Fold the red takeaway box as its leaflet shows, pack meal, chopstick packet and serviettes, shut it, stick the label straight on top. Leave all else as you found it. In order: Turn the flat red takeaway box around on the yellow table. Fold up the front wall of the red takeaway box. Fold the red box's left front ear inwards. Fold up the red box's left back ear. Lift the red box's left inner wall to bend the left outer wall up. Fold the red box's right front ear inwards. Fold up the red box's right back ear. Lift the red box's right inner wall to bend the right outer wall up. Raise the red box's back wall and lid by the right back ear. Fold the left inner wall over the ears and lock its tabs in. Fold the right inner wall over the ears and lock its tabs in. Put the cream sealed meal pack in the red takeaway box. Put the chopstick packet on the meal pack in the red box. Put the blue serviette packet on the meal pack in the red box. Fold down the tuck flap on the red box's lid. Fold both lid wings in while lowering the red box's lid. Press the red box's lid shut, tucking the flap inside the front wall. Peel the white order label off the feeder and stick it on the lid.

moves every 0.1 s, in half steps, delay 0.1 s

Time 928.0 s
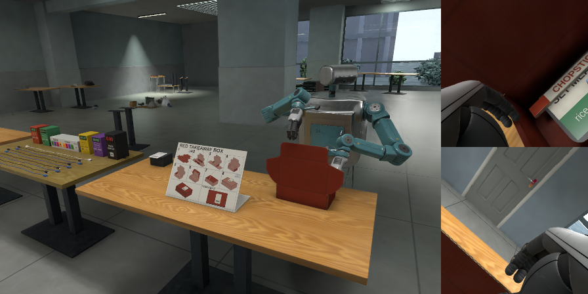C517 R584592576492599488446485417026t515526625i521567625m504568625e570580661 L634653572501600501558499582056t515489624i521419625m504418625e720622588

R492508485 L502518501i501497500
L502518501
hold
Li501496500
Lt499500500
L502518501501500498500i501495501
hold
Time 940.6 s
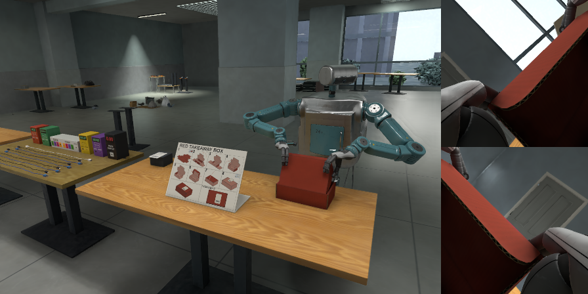C517 R580636598493584446489445417046t514517624i521577625m504579625e546599705 L628636567453583471571555544055t516487624i521417626m504417625e740623593

R511548520488498501500 L512544518492502510500e526530539
R508544515492494502500m500499500 L509542512494506510500e521520530
R502536510498484500500t502499500 L506532507499516502500e519494504
R499526504504478499500i500498500 L505522503503522495500e516470480
R499518502508480500500 L501510498503520493500e510462473
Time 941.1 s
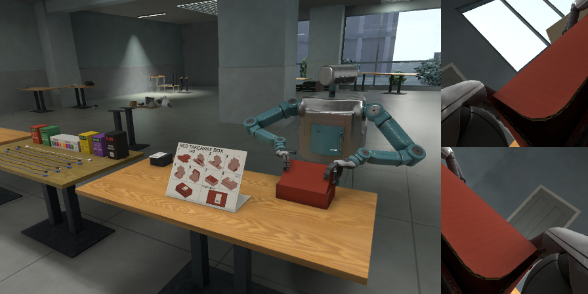C517 R583646602495578437494437422045t513517624i521578625m504577625e548609712 L630647571445578470568563537057t516489624i521417626m504417625e747628600

R500512500506484501500i500498500m500501500 L501506498503514495500t499500500
Rt502500500 L501504498503508497500t498501500
R500506500504496499500
hold
L501502498t497503501
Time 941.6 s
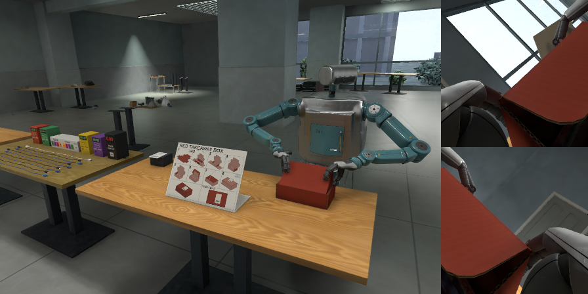C517 R582647603502580440503440420047t515516624i521579625m504577625e547606713 L631648572444580478574560530055t517487624i521417626m504417625e748621596

Lt497506500i500498499m500498500
R501504498508500500500t500493501i501505501m500507501 L500500498501498494500t497513500i500491500m500492501
R502500500516502500500t500481501i501516501m500519501 L500498500505498486500t496521499i500486500m500487501
R500496502527504500500t500474499i500524499m500525500 L500496502511496477500t497526497i500484500m500484500
R499492502535504500500t501478498i500519498m500521499 L502494501513496468500t499527494i500486499m500484500
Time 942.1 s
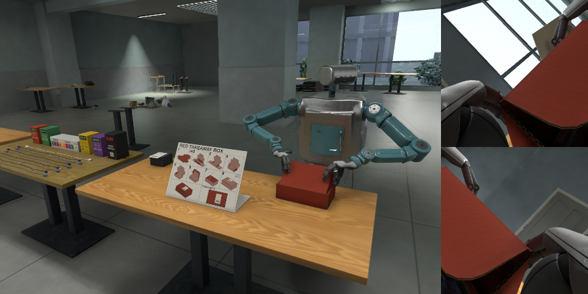C517 R583648603502583444502444417062t515509625i521586627m504586626e546603711 L631648572448583479577556532070t514494625i521409626m504410626e747619594

R499490502539504501500i500514496 L501486504514496466500t502510498
R499488504539506501500t500496499i500506498 L499486506516496463500t502500501i500496499
R499488504541506500500i500501500e506414447 L499488506516494463500
R499490504541506499500e512418448 L499490504516494465500
R500490502539508499500i500497501 L499492502517494467500
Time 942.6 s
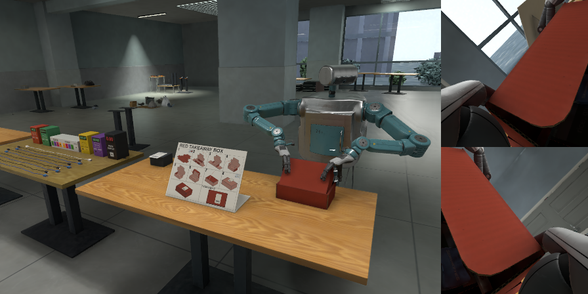C517 R583646605500597475498475403096t515487623i521609623m504606625e545583699 L632646573477597489587526541096t515514622i521393624m504394626e738610585

R502492500536508497500 L497492503517492467500i501502501
R503492497534510498500i500496501 L495490503515490470500i500503501
R503490497532512496500 L494490501516490472500i500503501
R503490497530512497500i500496502 L496492501516488472500i500503501
R505492497528512497500 L496494501514488474500i500503501
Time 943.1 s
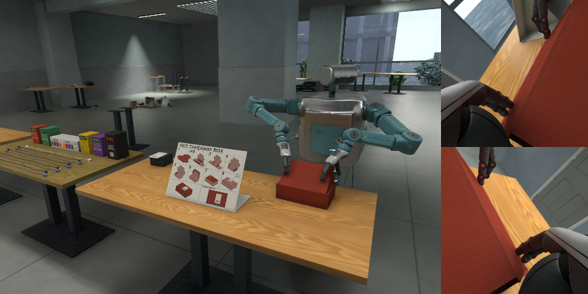C517 R583643606501600506490506401096t515487623i521607623m504606625e550569687 L632643574504600504587494549096t515513623i521393624m504394626e724604580

R508496498522516497500 L497496505510484481500
R510496500514520499500i499496501e517488475 L497498507505480488500i500504501
R513500503506524499500e514486482 L496500511503476495500e481494498
R515502503498528500500 L495500514498472500500i499503501
R516504500493532504500 L494502516493468506500
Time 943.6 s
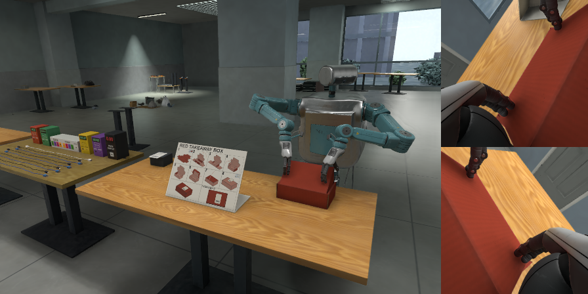C517 R585641606506597522475523406096t515488623i521604624m504606625e555565680 L632642576517598514576478561096t515513623i522395624m504394626e714602579

R518504498491532504500 L492506516492468508500
R516504498491526504500i500499500 L491506514493474506500t502499501
R512504497493518504500 L492504510495480503500t503498501
R506502499496510501500 L495502505
Lt502498501i500500499
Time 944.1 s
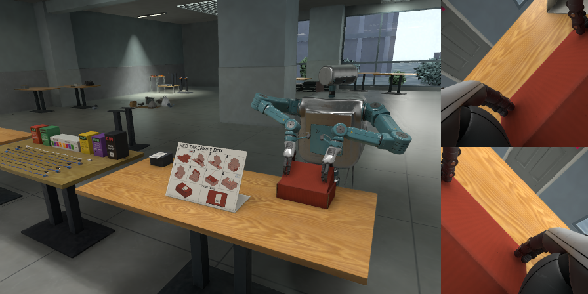C517 R589642606507599513452515414096t515487623i521604624m504606625e558565677 L630642580509599512559485579096t514514622i521396625m504394626e711604580

Ri500498501 L498502500500500502500t502497501i500501500
Ri500501500
Ri500502500 L500500500i500504501
Lm500500499
Li501505501
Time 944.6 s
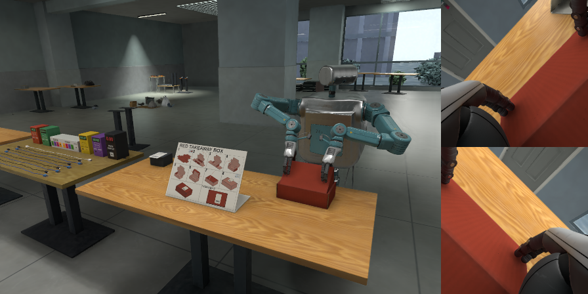C517 R590642605507599512451514414096t515487623i521605624m504606625e558565676 L629643580508599512558486580096t516512623i521397624m504394626e711604580

Lt500498501i501505502
Li500506502
Li500507502
Lt500498501i500507502
R500502500t500504501i500496501m500496500 Lt499499500m500505500
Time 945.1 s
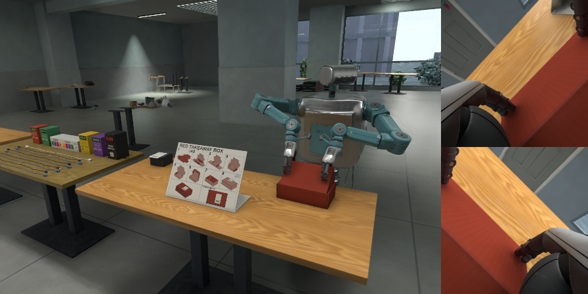C517 R590642605507599513451514414096t515487623i521606624m504607625e558565676 L629642580508599511558486580096t516512623i521399625m504394625e711604580

R500502500497500503500t500505501i500495501m500495500 L500504502496500501500i500503500m500506500
R502506501493500506500t500499500i500497501m500494500 L503508503493500504500t499496501i500501500m500501500
R503510503487498507500t500503501i500497501m500499500 L505512505487500507500t500491503i500503501m500501501
R503512503484498510500t501511503i500494502m500498501 L505512505484500512500t500490503i500504501m500502501
R503512503480498511500t501513503i500493502m500498501 L505514503482498512500i500505501
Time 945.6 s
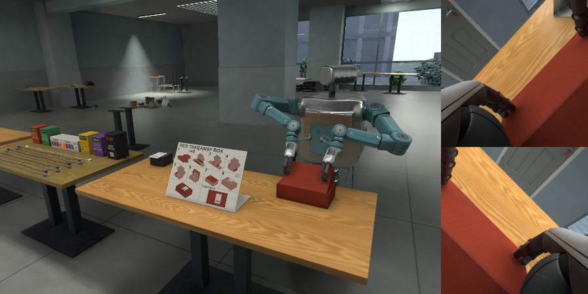C517 R590644605503600506451506413096t515490624i521602625m504602625e557565677 L630644580504600504558494581095t516509624i521400626m504398625e713605580

R502512501480500511500t500510502i500494501e500510498 L504514501482498512500
R502512500484500510500t500505501i500497500 L502512500484498512500t500497501
R500510500485500508500 L502510500486500510500i500503500
R500510498487500507500 L500508498489500507500
R498508499489500507500 L498508499491500506500t500498500
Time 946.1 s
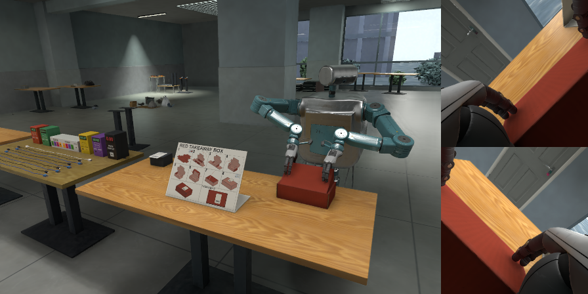C517 R590646605494599490451488413084t515499626i521596626m504600626e557568677 L630646580493599490557512581086t516502626i521404626m504400626e717609581

R500510498491500506500i500499500 L498510499489500507500m500501500
R500512500491500504500t500504500 L500510500489500507500t500498500i500501500
R500512502491500504500t500505501i500498501m500499500 L502512501493500506500i500502500m500502500
R502512501t501502500i501500500 L503514503497500505500t500498500
R503512503500500500500i500499500 L503512503502500500500t500498500i500502500e502498500
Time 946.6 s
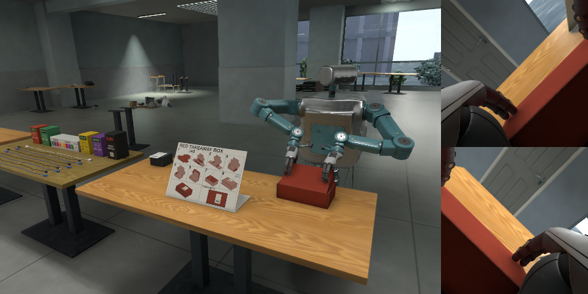C517 R590648605489598482452479415082t515500626i521595627m504599626e556572676 L630649580487598482556522580083t515501626i521405626m504401626e719612583

R503510503507500496500 L503510503507500494500t500498500i500503500m500501500
R501508504517500492500t500501500 L503508503514500489500
R501506504522500489500e505478497 L503506505521500485500t499500500i500502501
R503504503525500486500i500498500 L503506505524500482500t500501500
R503506505527500485500t500501500i500499500m500499500 L503508505524500482500t500501500
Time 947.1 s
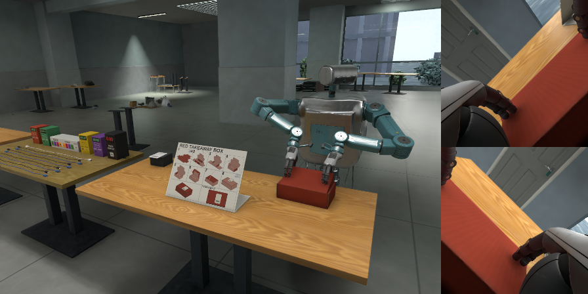C517 R591650607495600492451491413085t515499625i521598626m504601626e557571676 L631650581494600492557510581085t515501625i521403626m504400625e718611582

R503508503523500486500t500501500m500499500 L501510504523500484500t500501500i500503500m500503500
R503508503518500488500 L501510506520500487500
R503508503514500490500t500499500i501500500 L503510505516500490500t500503499i500496499m500501500
R500508502513500493500t500495499i500503500m500498500 L503508503512500491500m500501500
R500508502509500496500t500495499m500498500 L500508502509500494500i500496500
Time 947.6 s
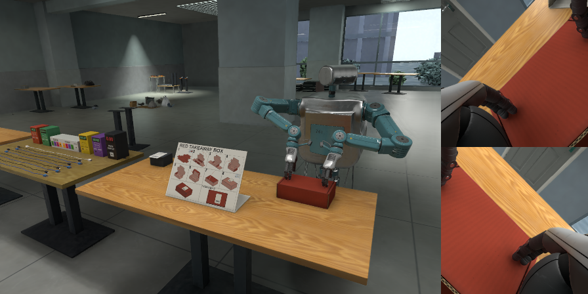C517 R592652608505599509451511413086t515498625i521597626m504602625e557569675 L632652583506599509557490581088t515504625i521403625m504399625e715609581

R500506502505500497500m500497500 L500506500505500497500m500502501
L500508500m500503501
hold
Rm500496501
Rm500496501
R500504502t500496499i500504499m500500501 L502504501503500497500t500504500i500497500m501499502
R500498502m500500501 L502496501i500496500m501498502
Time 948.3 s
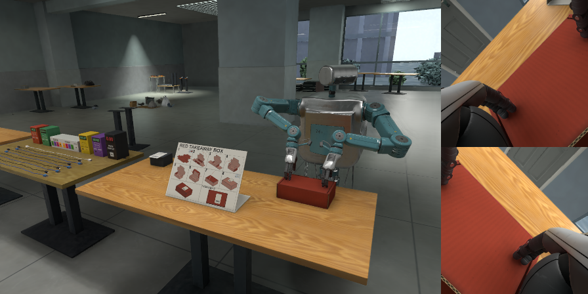C517 R592652608506599512452513413091t515494624i521600626m504602624e558569675 L632652583507599510557487581091t515506624i521400626m504400625e714609581

R500488502m500500502 L502484501
R496472507502498500500m500500502 L510466500500504500500m500499501
R490458517498496500500m500501500e488468528 L524452496497512503500m499499499
R478458536495490503500m500501499e475466551 L549454497495522505500e566468491
R468462555493484504500m500501499e464474574 L567458494492528508500
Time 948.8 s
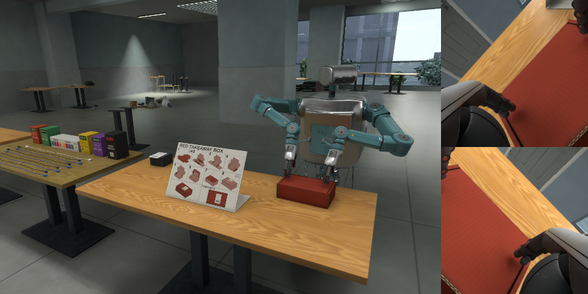C517 R591647610506599512453514413096t515490624i521604625m504603626e556565678 L634646583508599510560487579096t515509624i521398626m504397626e716606580

R459466569491480504500e456484599 L579460494490532511500
R455470579490480502500e457490613 L575466496492532510500
R455472579490480502500 L559474496494526508500
R459476569493482504500e472518616 L538484497497516503500
R469482551495486503500e483526591 L518492498498508500500
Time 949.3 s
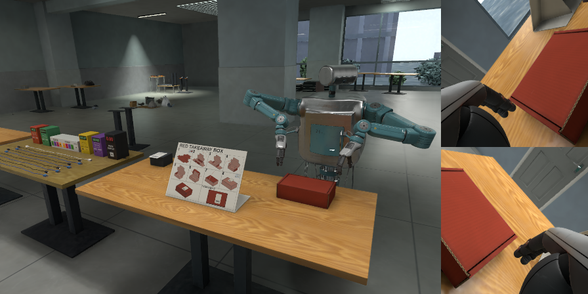C517 R580638628502600504468504405096t515490623i521604625m504603625e546562704 L652636581501600501579499561096t515509624i521398626m504397625e743598582

R481490531496490501500 L504498499500502500500
R491496513 L500502498
hold
hold
hold
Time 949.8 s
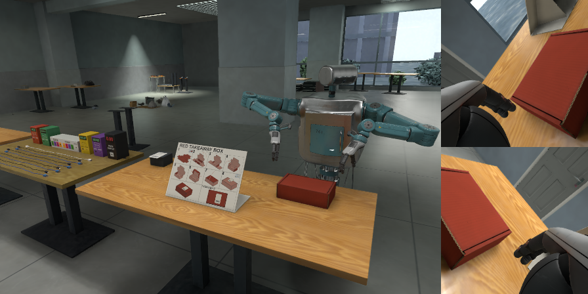C517 R575635635500600500476501403096t515490623i521604625m504603625e544565719 L654635581500600500582500558096t515509624i521398626m504397625e746597583

hold
B500505497
B500513494
B500521490
B500529486
B500537482
